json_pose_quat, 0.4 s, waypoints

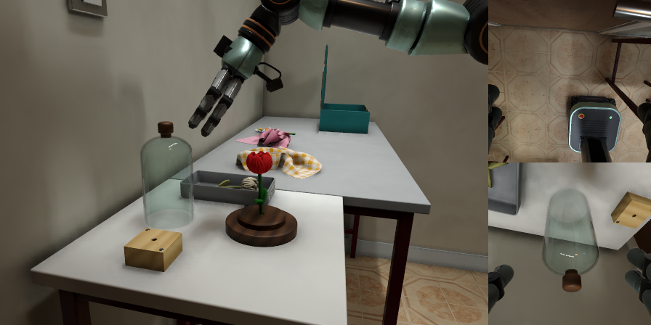R 602 -322 987, 52 19 -83, -34 94 0, 108, tips 0 -63 146, 12 62 147, -12 62 147. L 656 237 1043, 0 0 -100, 0 -100 0, 126, tips 0 75 145, 12 -74 147, -12 -74 147. Camera 394 243 1073, 22 -94 -27, -97 -23 2
{"right": {"position": [0.602, -0.322, 0.987], "rotation": [0.287, -0.164, 0.942, 0.052], "gripper": 0.108, "thumb": [0.000, -0.063, 0.146], "index": [0.012, 0.062, 0.147], "middle": [-0.012, 0.062, 0.147]}, "left": {"position": [0.656, 0.237, 1.043], "rotation": [0.001, -1.000, 0.000, 0.001], "gripper": 0.126, "thumb": [0.000, 0.075, 0.145], "index": [0.012, -0.074, 0.147], "middle": [-0.012, -0.074, 0.147]}}

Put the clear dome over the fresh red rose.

{"right": {"position": [0.618, -0.315, 0.961], "gripper": 0.103, "thumb": [0.000, -0.061, 0.146], "index": [0.012, 0.059, 0.147], "middle": [-0.012, 0.059, 0.147]}, "left": {"position": [0.656, 0.237, 1.044], "rotation": [0.000, -1.000, 0.000, 0.000]}}
